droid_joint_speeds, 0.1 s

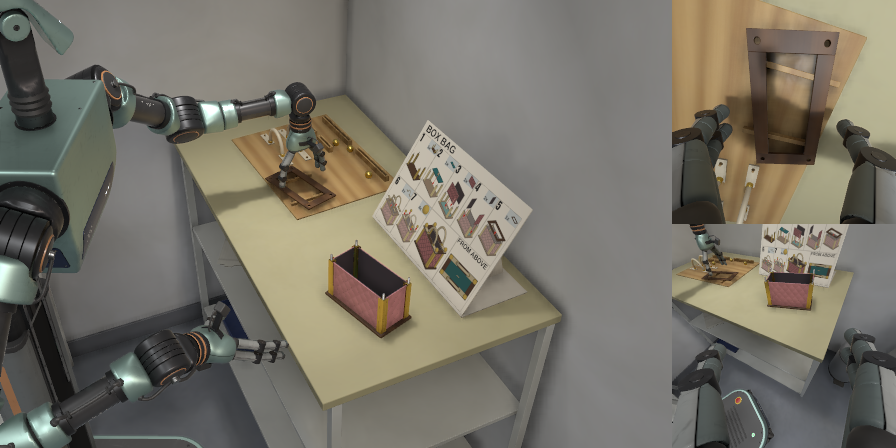R joints -21 46 137 70 -48 60, 412 -152 216, 50 71 -50, 82 -58 0, 126, tips 0 -75 146, 12 74 147, -12 74 147. L joints 26 45 57 39 -91 18, 485 602 61, 1 0 -100, -76 -65 0, 119, tips 0 69 146, 12 -67 147, -12 -67 147. Torso joints 804. Base. Camera 559 -1126 1251, 1 78 -62, 100 0 1

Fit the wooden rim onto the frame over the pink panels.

[0.00, 0.02, -0.01, 0.02, 0.02, -0.01, 0.00, 0.000, 0.000, 0.000, 0.000, 0.000, 0.000, 0.000, 0.000, 0.000, -0.14, -0.06, 0.08, -0.09, 0.11, 0.17, 0.06, 0.000, 0.000, 0.000, 0.000, 0.000, 0.000, 0.000, 0.000, 0.000, 0.000, 0.000, 0.000, 0.00]
